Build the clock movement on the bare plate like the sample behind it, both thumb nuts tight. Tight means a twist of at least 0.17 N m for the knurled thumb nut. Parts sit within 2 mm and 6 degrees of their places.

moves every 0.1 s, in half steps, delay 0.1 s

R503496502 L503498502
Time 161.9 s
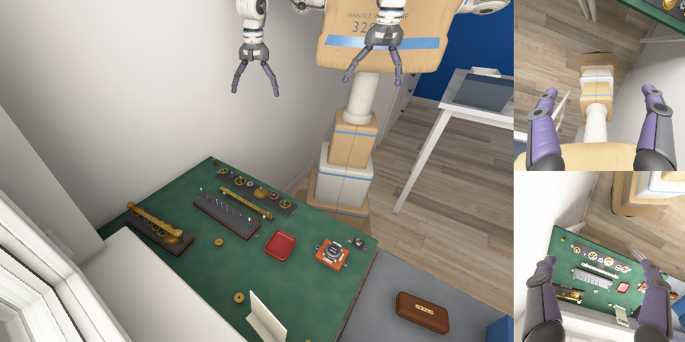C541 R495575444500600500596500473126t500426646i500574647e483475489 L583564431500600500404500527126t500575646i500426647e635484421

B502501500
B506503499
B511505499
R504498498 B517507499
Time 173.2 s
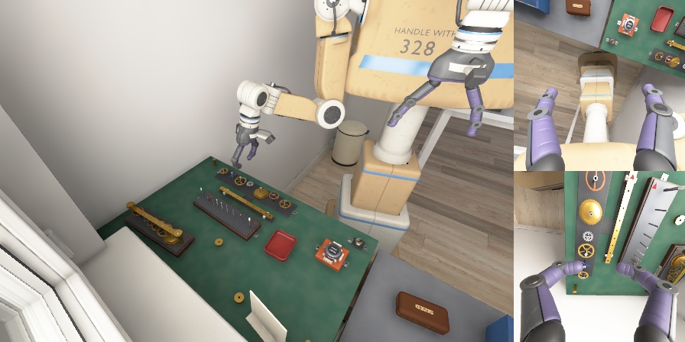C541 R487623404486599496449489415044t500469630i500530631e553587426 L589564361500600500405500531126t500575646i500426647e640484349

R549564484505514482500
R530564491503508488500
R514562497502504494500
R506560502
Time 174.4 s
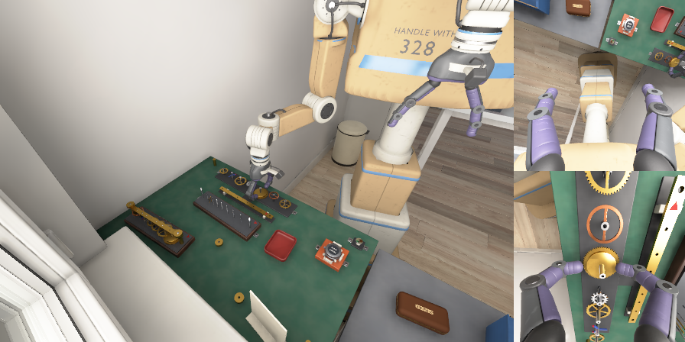C541 R498652400500600500439500421044t500469630i500530631e549589440 L589564361500600500405500531126t500575646i500426647e640484349

hold
R502498501
hold
R502498501
hold
Ri500501500
Rt500507500i500495500
R500496500
R499496497
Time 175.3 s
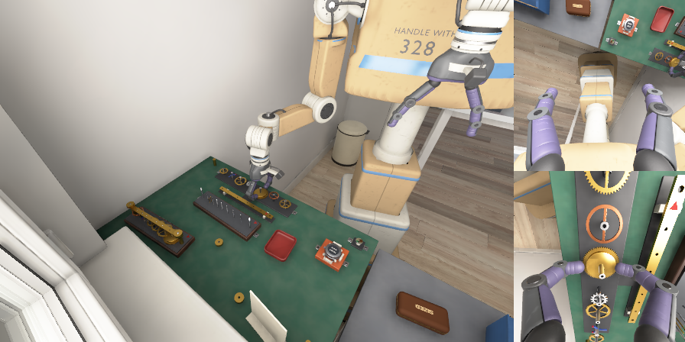C541 R498652400500600500439500421040t500472630i500529630e549589440 L589564361500600500405500531126t500575646i500426647e640484349

Rt500502498i500498499
Rt500504497i500496498
hold
Ri500497499
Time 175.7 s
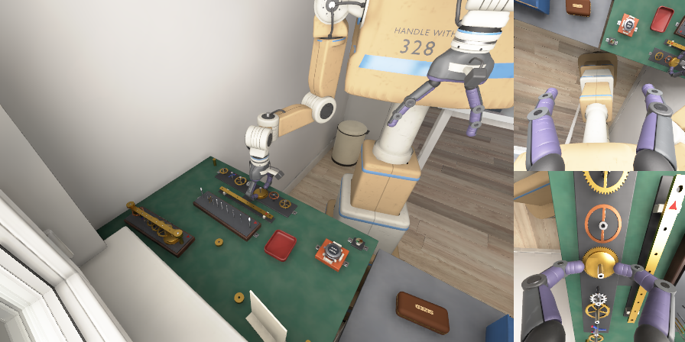C541 R498652400500600500439500421040t500471631i500527630e549589440 L589564361500600500405500531126t500575646i500426647e640484349

R500496500i500498500
R500494500
R501488498
R499478497
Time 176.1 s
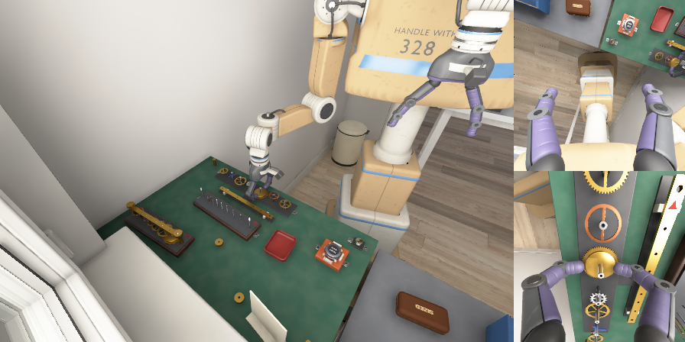C541 R498652400500600500439500421040t500471630i500527630e549589440 L589564361500600500405500531126t500575646i500426647e640484349

R497462493t500505499i500496499
R496446488i500496499
R492436476t500502501i500497501e495492445
R492452479t500502501i500497501
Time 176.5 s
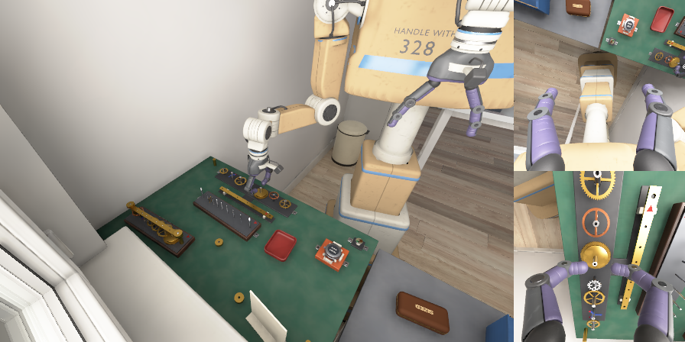C541 R496644397500600500439500421030t500476629i500523629e551589435 L589564361500600500405500531126t500575646i500426647e640484349

Rt500503501i500497501
R500496500t500503501i500496501
Rt500503500i500496500
Rt500503500i500495500
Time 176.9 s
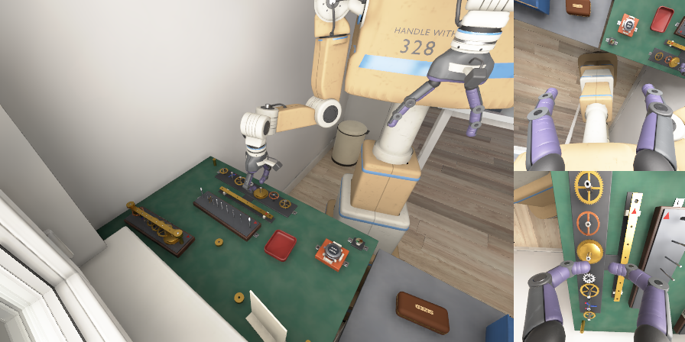C541 R495640395500600500439500421023t500480630i500519631e550588430 L589564361500600500405500531126t500575646i500426647e640484349

Rt500503500i500495500
Rt500503500i500495500
Rt500504500i500495500
Rt500504500i500495500
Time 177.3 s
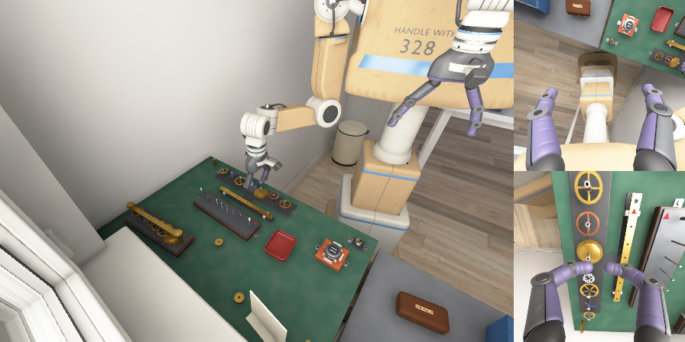C541 R495640395500600500439500421013t500483630i500513630e550588430 L589564361500600500405500531126t500575646i500426647e640484349

Rt500504500i500495500
Rt500504500i500495500
Rt500504500i500495500
R503496502t500496500i500507500
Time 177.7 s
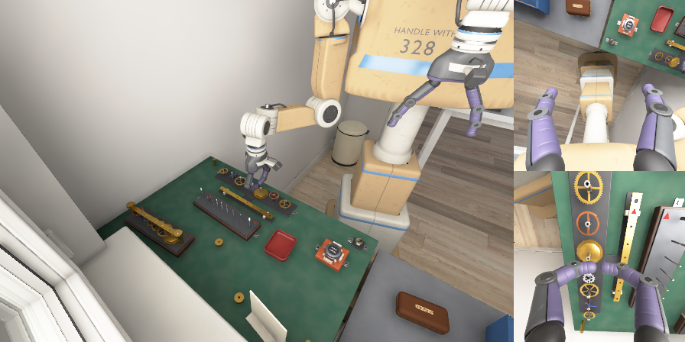C541 R495640395500600500439500421002t500489630i500507631e550588430 L589564361500600500405500531126t500575646i500426647e640484349

R505498508t500483500i500521500
R509502513t500480501i500523500
R511504516
R511506516
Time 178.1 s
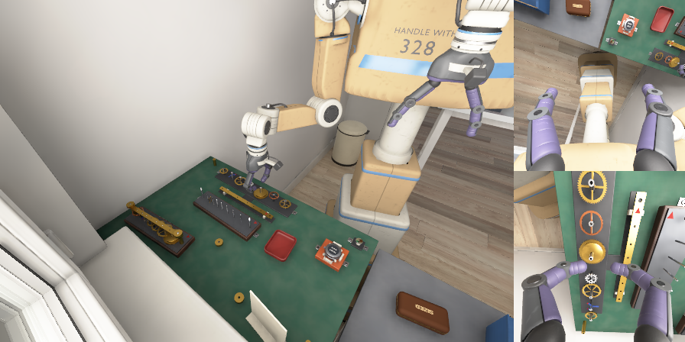C541 R496640397500600500439500421037t500472631i500526631e551588430 L589564361500600500405500531126t500575646i500426647e640484349

R509508515
R509510513
R506512509t500501499
R503512502
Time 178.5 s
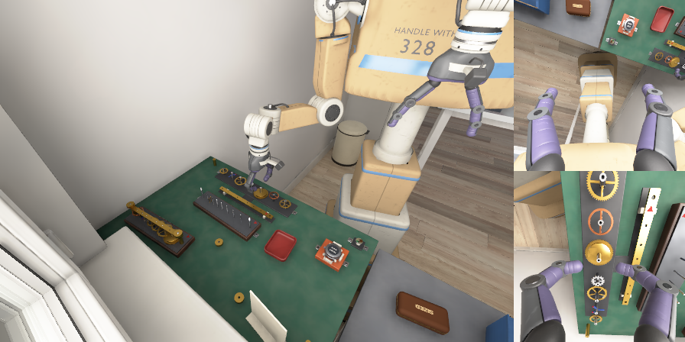C541 R498643399500600500439500421045t500468631i500530631e553588433 L589564361500600500405500531126t500575646i500426647e640484349

R502512501t500500499
R502512501
R503514502
R503514502
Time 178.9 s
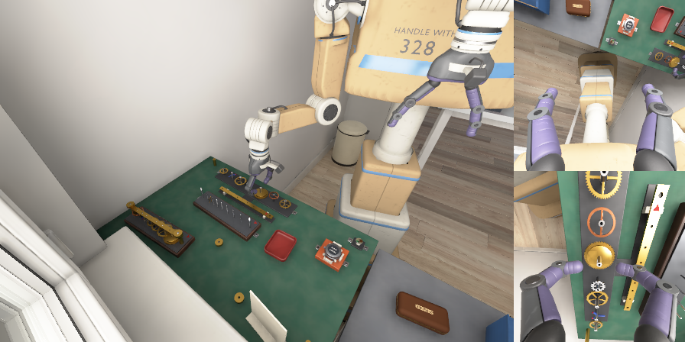C541 R498646399500600500439500421045t500469630i500530631e552588435 L589564361500600500405500531126t500575646i500426647e640484349

R502512501
R502510501
R503510502
R503510502
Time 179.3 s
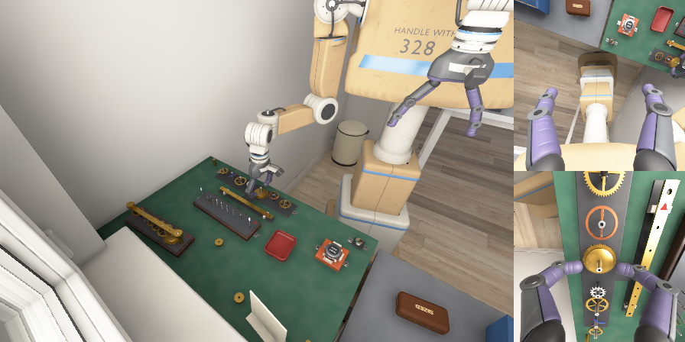C541 R498650399500600500439500421045t500469630i500530631e550589438 L589564361500600500405500531126t500575646i500426647e640484349

R502508501
R502506501
hold
hold
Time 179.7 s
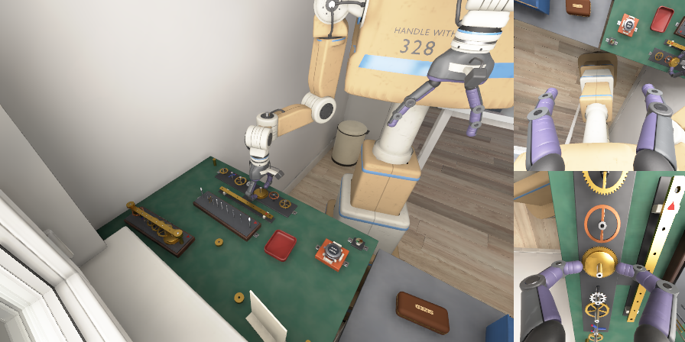C541 R498652399500600500439500421045t500469630i500530631e549589440 L589564361500600500405500531126t500575646i500426647e640484349

hold
Rt500503500i500495500
hold
R500498500t500507500i500495500
Ri500500499
Rt500500499i500499499
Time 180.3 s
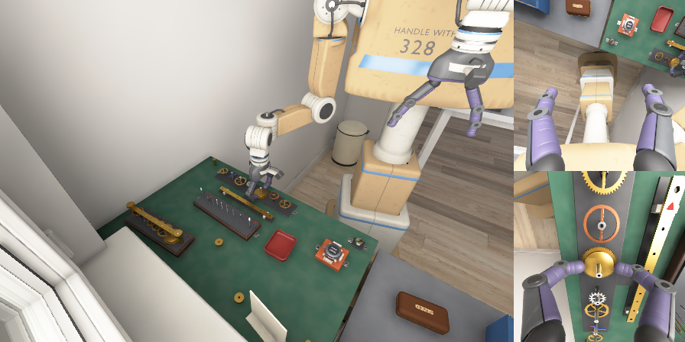C541 R497652399500600500439500421039t500472630i500528631e548589440 L589564361500600500405500531126t500575646i500426647e640484349

Rt500501499i500494498
Ri500492497
Rt500502499i500493498
hold
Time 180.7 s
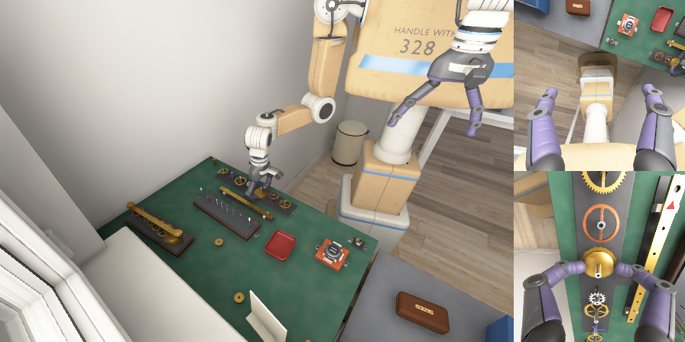C541 R497652399500600500439500421039t500473630i500528631e548589440 L589564361500600500405500531126t500575646i500426647e640484349

R503496502t500503499
hold
hold
hold
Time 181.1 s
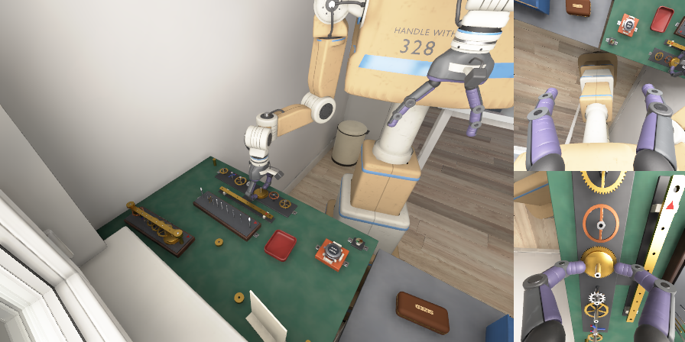C541 R497652399500600500439500421039t500473630i500528631e548589440 L589564361500600500405500531126t500575646i500426647e640484349

hold
Rt500501500i500496499
Rt500501500i500499500
Rt500498500i500502500
Rt500497500i500502500
Ri500502500
hold
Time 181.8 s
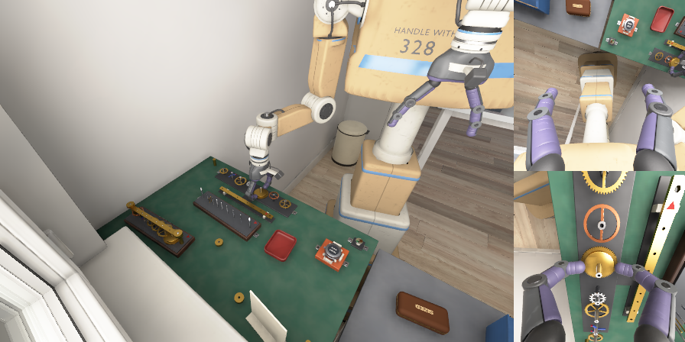C541 R498652399500600500439500421042t500471630i500530631e549589440 L589564361500600500405500531126t500575646i500426647e640484349

Rt500499500
R502494501
hold
R503494499
hold
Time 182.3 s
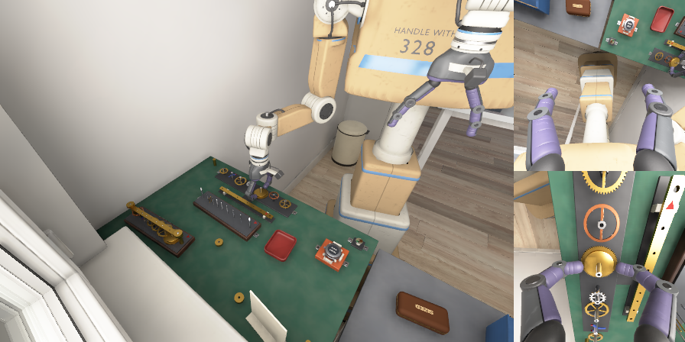C541 R497652399500600500439500421044t500470630i500531631e549589439 L589564361500600500405500531126t500575646i500426647e640484349

Ri500500499
hold
Rt500506501i500495500
Rt500506500i500495500
Rt500505500i500495500
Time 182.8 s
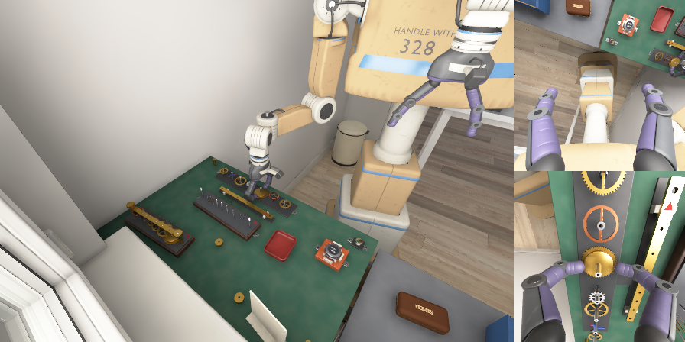C541 R497652399500600500439500421039t500473630i500528631e549589439 L589564361500600500405500531126t500575646i500426647e640484349

Rt500498500i500495500
Ri500495500
Rt500499500i500499500
Rt500503499i500497498
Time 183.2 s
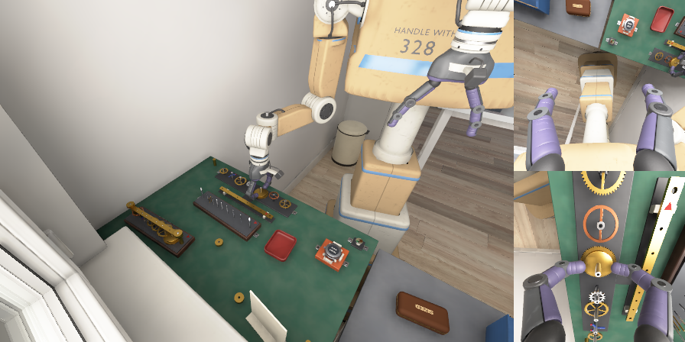C541 R497652399500600500439500421034t500473630i500524631e549589439 L589564361500600500405500531126t500575646i500426647e640484349

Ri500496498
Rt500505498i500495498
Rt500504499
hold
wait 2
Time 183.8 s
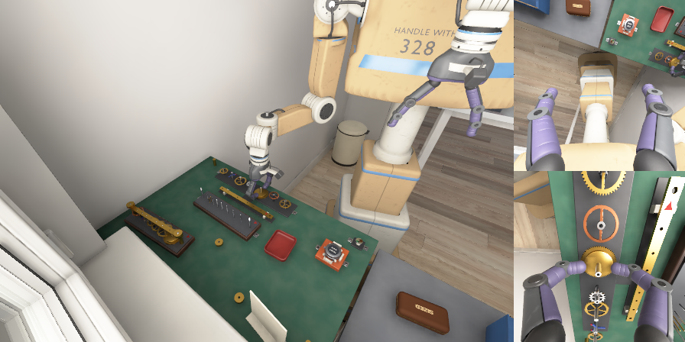C541 R497652399500600500439500421033t500473630i500523630e549589439 L589564361500600500405500531126t500575646i500426647e640484349

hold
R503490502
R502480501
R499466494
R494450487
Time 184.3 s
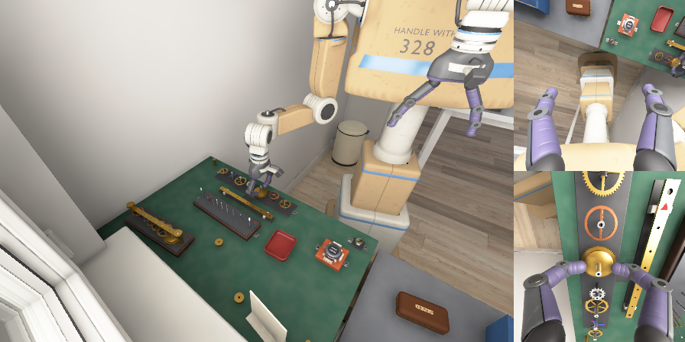C541 R497649399500600500439500421033t500474630i500524630e550589438 L589564361500600500405500531126t500575646i500426647e640484349

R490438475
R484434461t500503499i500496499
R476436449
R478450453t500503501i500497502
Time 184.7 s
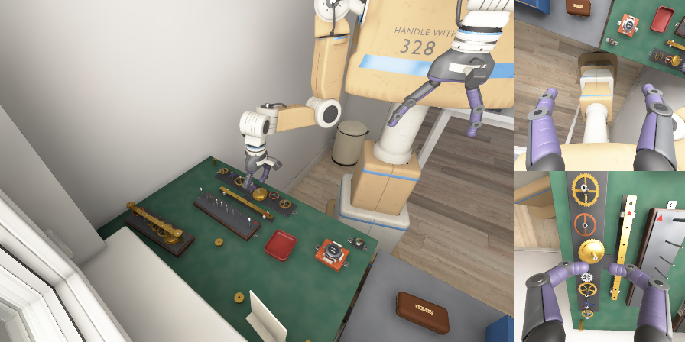C541 R494636392500600500439500421024t500478629i500518628e550587429 L589564361500600500405500531126t500575646i500426647e640484349

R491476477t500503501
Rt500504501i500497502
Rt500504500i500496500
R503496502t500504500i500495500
